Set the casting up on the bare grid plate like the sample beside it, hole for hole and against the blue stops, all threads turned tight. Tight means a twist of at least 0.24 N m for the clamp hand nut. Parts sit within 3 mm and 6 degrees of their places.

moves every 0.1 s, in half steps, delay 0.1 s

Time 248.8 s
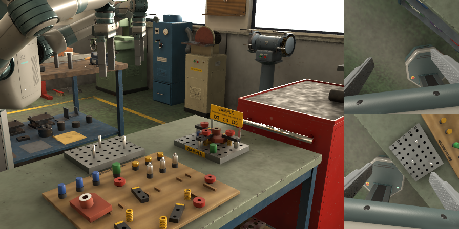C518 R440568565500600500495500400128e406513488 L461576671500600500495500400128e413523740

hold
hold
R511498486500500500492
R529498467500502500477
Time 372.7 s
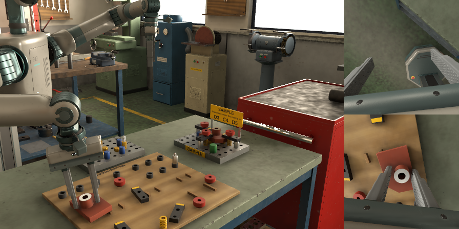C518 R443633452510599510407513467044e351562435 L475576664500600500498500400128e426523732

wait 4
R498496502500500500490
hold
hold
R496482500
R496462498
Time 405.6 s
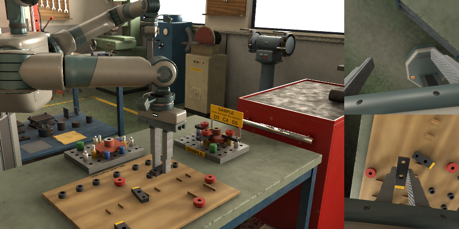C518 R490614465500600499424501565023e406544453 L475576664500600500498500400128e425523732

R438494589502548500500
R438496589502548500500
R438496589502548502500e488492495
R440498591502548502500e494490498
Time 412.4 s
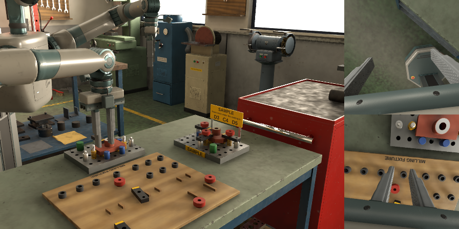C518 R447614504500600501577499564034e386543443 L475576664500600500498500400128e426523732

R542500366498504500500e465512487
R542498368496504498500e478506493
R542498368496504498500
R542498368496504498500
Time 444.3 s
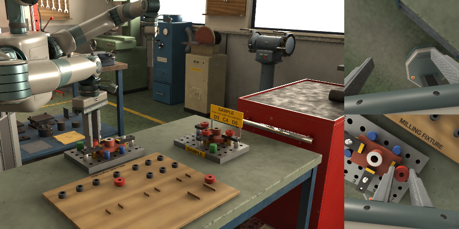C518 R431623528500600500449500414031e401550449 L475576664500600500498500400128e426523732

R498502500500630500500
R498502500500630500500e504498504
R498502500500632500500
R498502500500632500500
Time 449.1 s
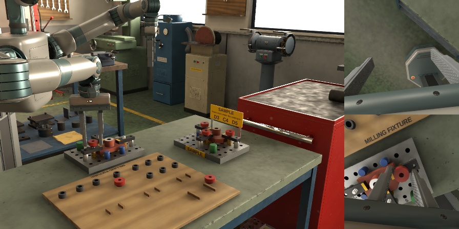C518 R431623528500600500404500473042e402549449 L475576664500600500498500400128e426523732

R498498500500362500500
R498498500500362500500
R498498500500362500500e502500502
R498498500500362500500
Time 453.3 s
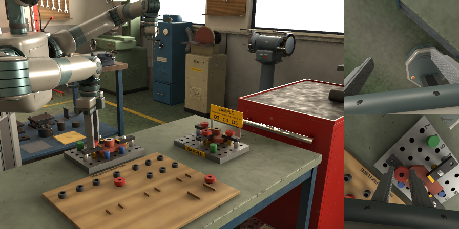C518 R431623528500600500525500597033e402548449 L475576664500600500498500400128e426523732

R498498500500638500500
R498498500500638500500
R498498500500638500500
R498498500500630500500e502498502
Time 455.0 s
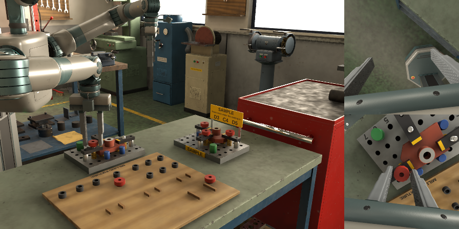C518 R431623528500600500600500505041e402547449 L475576664500600500498500400128e426523732

R498498500500366500500
R498500500500362500500e502500500
R498500500500360500500
R498498500502362498500
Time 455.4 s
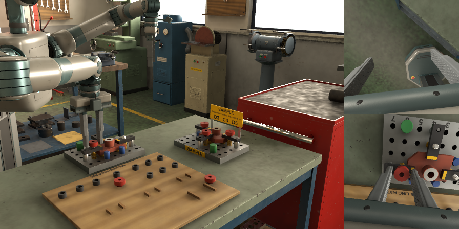C518 R431623528499600500569501573041e402548449 L475576664500600500498500400128e426523732

R498498502502362500500
R498498500500362500500e502500500
R498498500500362500500
R498498500500362498500
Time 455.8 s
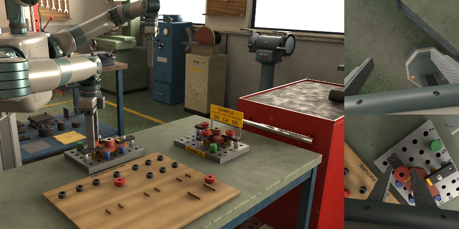C518 R431623528499600500492500600041e402548449 L475576664500600500498500400128e426523732

R498498502500362500500e502504498
R498498500500362500500
R498498500500362500500
R498498500500362500500e500504498
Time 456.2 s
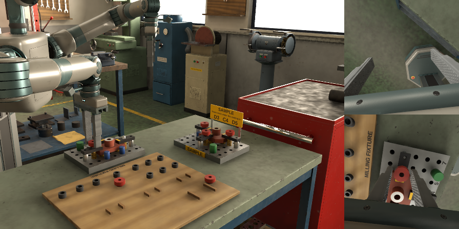C518 R431623528500600500421500561041e402548449 L475576664500600500498500400128e426523732

R498498502500362500500
R498498502500362500500e502496500
R498500502500362500500
R498500500500362500500
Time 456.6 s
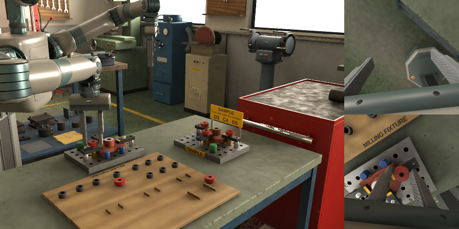C518 R431623528500600500401500483041e402549449 L475576664500600500498500400128e426523732

R498498500500362500500e500504498
R498498500500362500500
R498498500500362500500e502498502
R498498500500362500500
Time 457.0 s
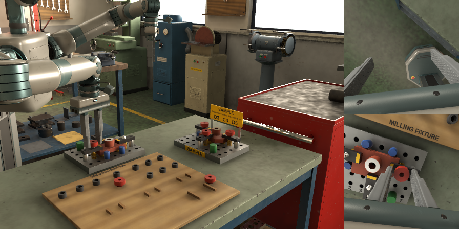C518 R431623528500600500446500416041e402549449 L475576664500600500498500400128e426523732

R498498500500362500500
R498498500500362500500e502506500
R498500500500362500500
R498498500500362498500e500498500
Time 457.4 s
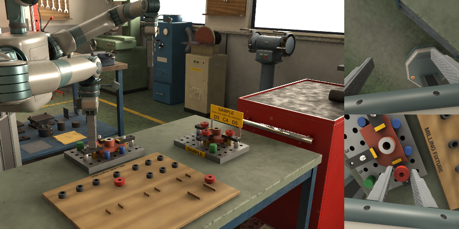C518 R431623528500600500526500404041e401550449 L475576664500600500498500400128e426523732

R498498500500370498500
R498498500500408498500
R498498502500452500500
hold
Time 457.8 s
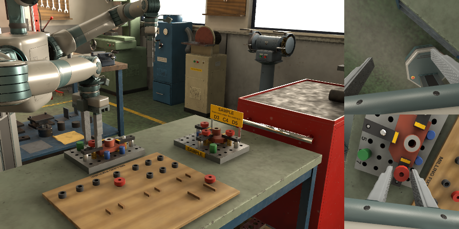C518 R431623528500600500585500448041e401550449 L475576664500600500498500400128e426523732

R498498500500498500482
R498498500
hold
hold
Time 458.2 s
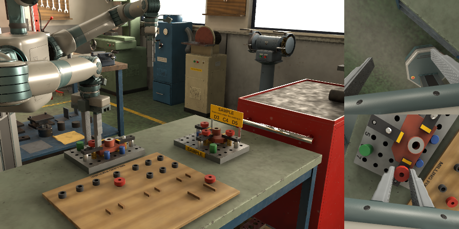C518 R431623528500600501589500454032e401550449 L475576664500600500498500400128e426523732

hold
hold
R498498500498546500500
R498498500498592500500e504496500
R498498500500628500500
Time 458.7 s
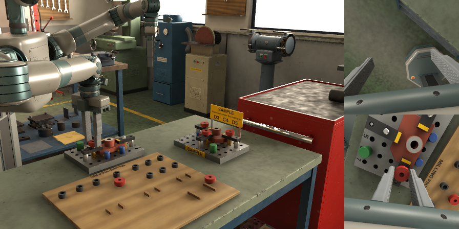C518 R431623528500600500582500442032e401550449 L475576664500600500498500400128e426523732

R498498500500636500500
R498498500500638500500e502496502
R498498500500638500500
R498498500500638500500
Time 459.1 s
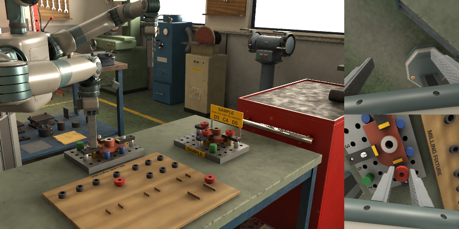C518 R431623528500600500515500401032e401550449 L475576664500600500498500400128e426523732

R498498500500638500500e502494502
R498498500500638500500
R498498500500638500500
R498498500500638500500e504496504
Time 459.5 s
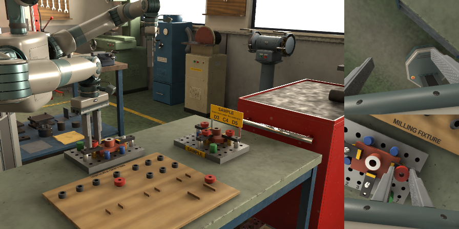C518 R431623528500600500437500423032e401549449 L475576664500600500498500400128e426523732

R498498500500638500500
R498498500500638500500
R498498500500640500500e502498500
R498498500500640500500
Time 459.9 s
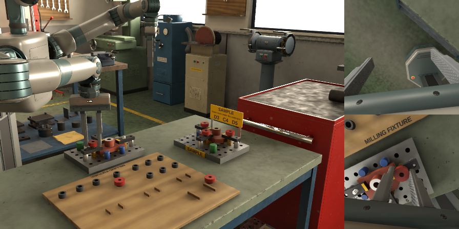C518 R431623528500600500400500494032e402549449 L475576664500600500498500400128e426523732

R498498500500638500500
R498498500500638500500e504496504
R498498500500638500500
R498498500500638500500
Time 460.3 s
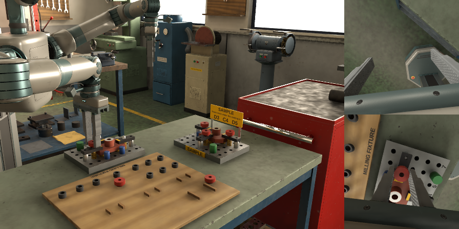C518 R431623528500600500429500570032e402549449 L475576664500600500498500400128e426523732

R498498500500638500500e502496502
R498498500500638500500
R498498500500638500500
R498498500500638500500e500496500
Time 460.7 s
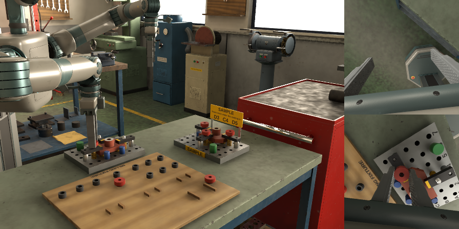C518 R431623528500600500504500600032e402548449 L475576664500600500498500400128e426523732

R498498500500638500500
R498498500500640500500
R498498500500640500500e502494504
R498498500500638500500
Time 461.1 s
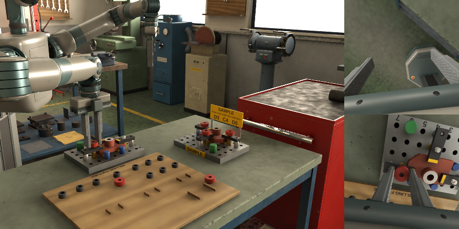C518 R431624528500600500577500564032e402548449 L475576664500600500498500400128e426523732

R498498500500630500500
R498498500500592500500
R498498500500548500500
hold
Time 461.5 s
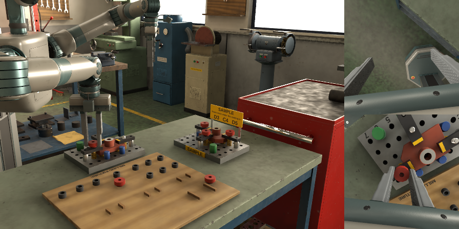C518 R431624528500600500600500500032e401548449 L475576664500600500498500400128e426523732

hold
hold
R498498500500500500510
R498498500500500500509
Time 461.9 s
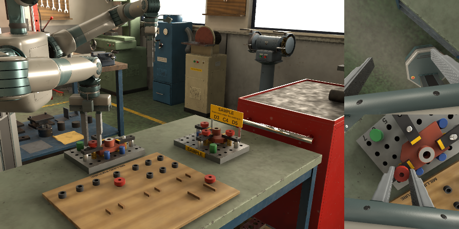C518 R431624528500600500600500497037e401548449 L475576664500600500498500400128e426523732

R498498500500492500500
R498498500500454500500
R498498500500410500500e504498504
R498498502500378500500
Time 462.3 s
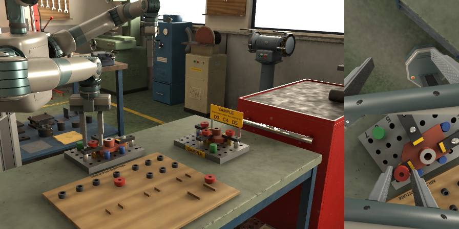C518 R431624528500600500599500512041e401548449 L475576664500600500498500400128e426523732

R498498502500366498500
R498500502500362498500e504502502
R498500500500362498500
R498498500500362500500
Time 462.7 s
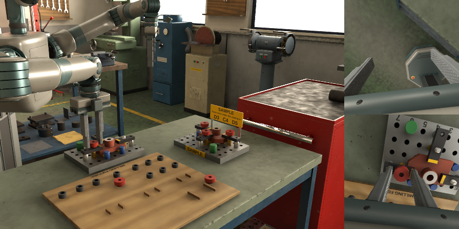C518 R431624528500600500561500579041e402548449 L475576664500600500498500400128e426523732

R498498500500362500500e502504500
R498498500500362500500
R498498500500362500500e504498504
R498498500500362500500
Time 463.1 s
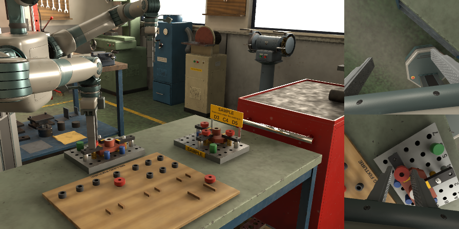C518 R432624528500600500482500598041e402548449 L475576664500600500498500400128e426523732

R498498500500362500500
R498498500500362500500e502504500
R498498500500362500500
R498498502502362500500e500498500
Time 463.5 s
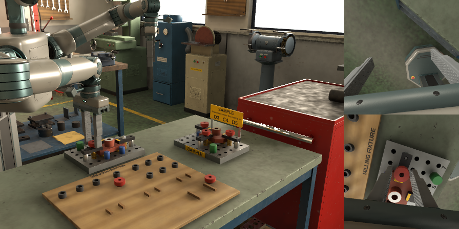C518 R431624528500600499415500553041e402549449 L475576664500600500498500400128e426523732

R498498502502362500500
R498498500500362500500
R498500500500362498500e500504500
R498500500500362500500
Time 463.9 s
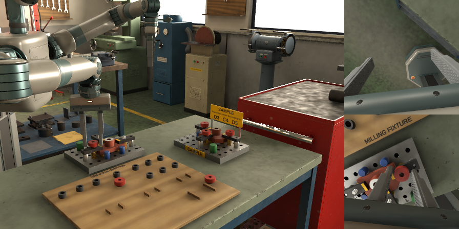C518 R431623528500600500404500473041e402549449 L475576664500600500498500400128e426523732

R498498500500362500500
R498498500500362500500e502500502
R498498500500362500500
R498498500500362500500
